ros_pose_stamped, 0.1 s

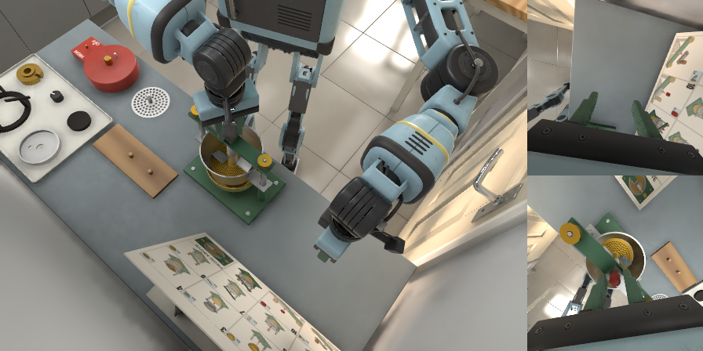R 459 35 232, 1 0 -100, 63 -78 0, 29. L 593 307 155, 0 0 -100, 93 -36 0, 60. Base. Camera 832 217 884, -42 -11 -90, -32 95 3
right_pose: {position: {x: 0.4588, y: 0.0353, z: 0.2318}, orientation: {x: -0.943, y: -0.334, z: -0.004, w: 0.001}}
right_gripper: {position: 0.0288}
left_pose: {position: {x: 0.5929, y: 0.3073, z: 0.1551}, orientation: {x: -0.826, y: -0.564, z: -0.002, w: 0.001}}
left_gripper: {position: 0.0595}
base: {forward: 0.0000, left: 0.0000, turn_left: 0.000}

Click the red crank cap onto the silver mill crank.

right_pose: {position: {x: 0.4577, y: 0.0345, z: 0.2358}, orientation: {x: -0.942, y: -0.335, z: 0.000, w: 0.001}}
right_gripper: {position: 0.0299}
left_pose: {position: {x: 0.5932, y: 0.3073, z: 0.1533}, orientation: {x: -0.826, y: -0.564, z: -0.001, w: 0.002}}
